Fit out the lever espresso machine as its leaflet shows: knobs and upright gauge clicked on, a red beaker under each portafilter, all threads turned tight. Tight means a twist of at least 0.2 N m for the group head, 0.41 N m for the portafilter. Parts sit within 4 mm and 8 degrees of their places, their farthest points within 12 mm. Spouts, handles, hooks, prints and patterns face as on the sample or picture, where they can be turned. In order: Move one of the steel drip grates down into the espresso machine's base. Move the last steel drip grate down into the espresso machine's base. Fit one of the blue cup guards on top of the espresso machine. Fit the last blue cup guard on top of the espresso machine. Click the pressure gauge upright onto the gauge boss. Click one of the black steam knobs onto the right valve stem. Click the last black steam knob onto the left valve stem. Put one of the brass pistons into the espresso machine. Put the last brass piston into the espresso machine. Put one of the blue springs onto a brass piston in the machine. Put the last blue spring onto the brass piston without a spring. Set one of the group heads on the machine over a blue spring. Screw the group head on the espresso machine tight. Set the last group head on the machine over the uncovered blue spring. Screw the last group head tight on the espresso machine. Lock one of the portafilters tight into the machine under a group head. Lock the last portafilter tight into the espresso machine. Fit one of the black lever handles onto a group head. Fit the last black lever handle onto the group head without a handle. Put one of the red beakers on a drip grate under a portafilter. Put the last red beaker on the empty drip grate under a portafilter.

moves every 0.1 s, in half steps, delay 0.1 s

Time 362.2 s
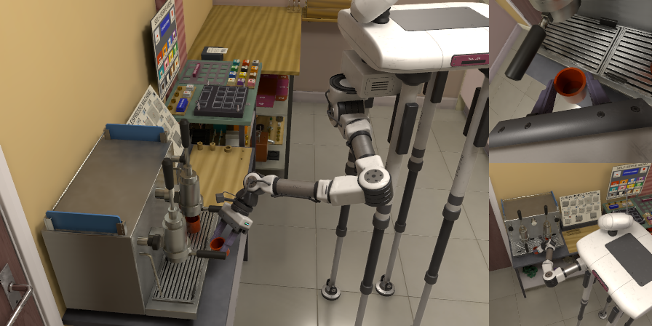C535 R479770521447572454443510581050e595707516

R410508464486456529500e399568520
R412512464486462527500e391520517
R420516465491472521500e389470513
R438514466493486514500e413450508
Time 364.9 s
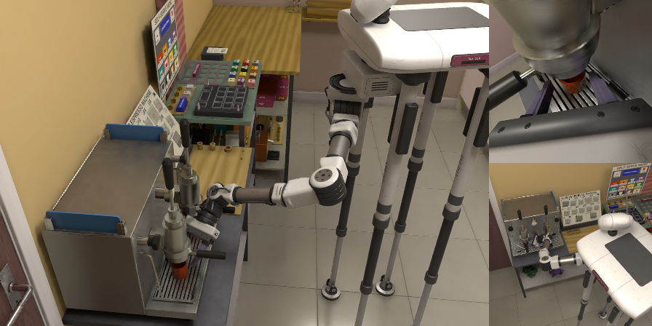C535 R456773511452555431417498556063e563710520

R585478519e567476482
R597476514e579470483
R599476512500500500500e583470487
R592472506e585472491
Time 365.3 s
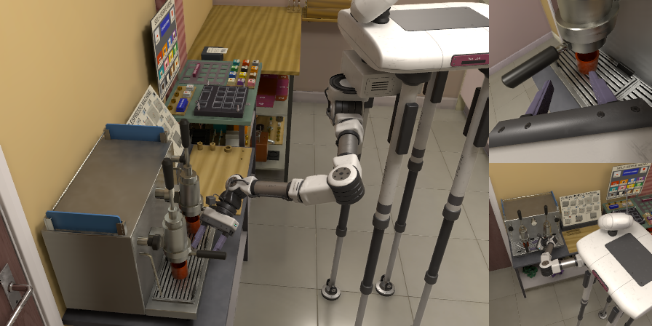C535 R472768516452555432418498557063e576705517

R578470501e576466495
R562474500
R544482503
R524492502
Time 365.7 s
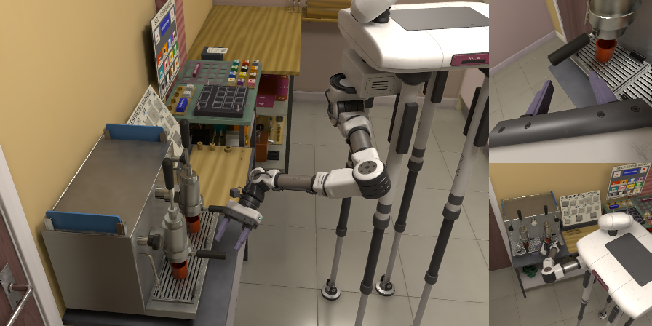C535 R489762517452555432418498557063e592699516

hold
R500500500
hold
hold
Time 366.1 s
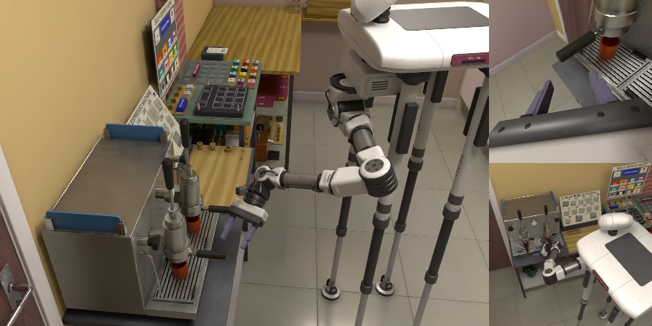C535 R493761517452555432418498557063e595698516

hold
hold
hold
hold
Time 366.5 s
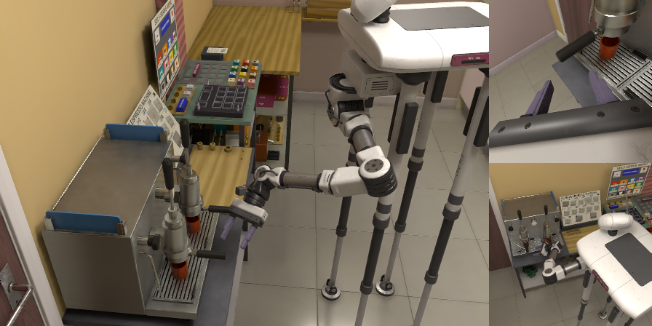C535 R492761517452555432417498556063e595698516

hold
hold
hold
hold
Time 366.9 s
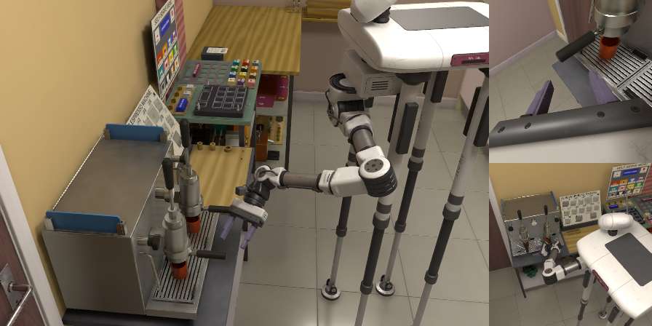C535 R492761517452555432417498556063e595698516

done
